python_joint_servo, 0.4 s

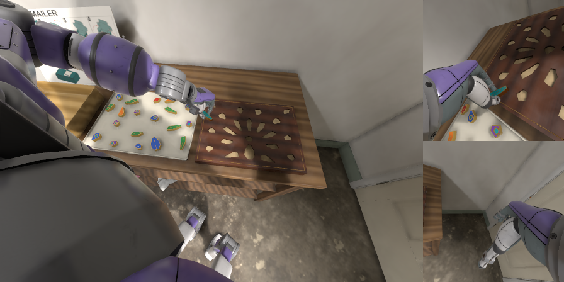R joints 125 93 -73 130 -100 85 -134, 401 -359 342, 1 0 -100, 99 -17 1, 96, tips 15 -12 123, 21 106 124, 4 106 125, -13 107 122. L joints 108 81 -115 130 29 -46 69, 410 276 73, -1 0 -100, -99 11 1, 4, tips 15 -33 124, 16 -61 125, 7 -45 63, -10 -43 56. Torso joints 434. Base. Head 37 62. Camera 136 39 518, 38 29 -88, 61 -79 0
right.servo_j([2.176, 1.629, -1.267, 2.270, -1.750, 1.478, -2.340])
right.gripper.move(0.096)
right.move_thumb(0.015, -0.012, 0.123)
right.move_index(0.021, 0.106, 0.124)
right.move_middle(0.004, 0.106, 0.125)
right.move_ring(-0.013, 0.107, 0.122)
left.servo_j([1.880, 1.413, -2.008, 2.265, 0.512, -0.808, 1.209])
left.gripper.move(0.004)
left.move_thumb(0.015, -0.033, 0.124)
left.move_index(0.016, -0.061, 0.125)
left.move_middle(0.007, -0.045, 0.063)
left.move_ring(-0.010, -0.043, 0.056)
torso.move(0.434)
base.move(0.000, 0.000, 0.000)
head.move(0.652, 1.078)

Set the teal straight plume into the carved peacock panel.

right.servo_j([2.176, 1.630, -1.267, 2.269, -1.749, 1.477, -2.342])
left.servo_j([2.041, 1.082, -2.115, 2.022, 0.934, -0.523, 0.627])
left.gripper.move(0.000)
left.move_thumb(0.017, -0.050, 0.118)
left.move_index(0.018, -0.045, 0.119)
left.move_middle(0.007, -0.045, 0.062)
head.move(0.650, 1.077)
